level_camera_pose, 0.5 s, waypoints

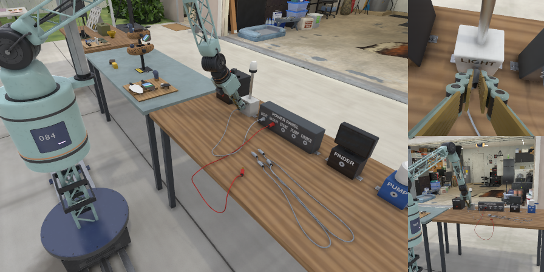R 200 675 1261, 46 83 31, 56 0 -83, 11. Base. Camera 742, 0 57 82, 100 0 0
R550669565546583531556500417011 B500500500

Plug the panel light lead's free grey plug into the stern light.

R553669567547582532556500417000
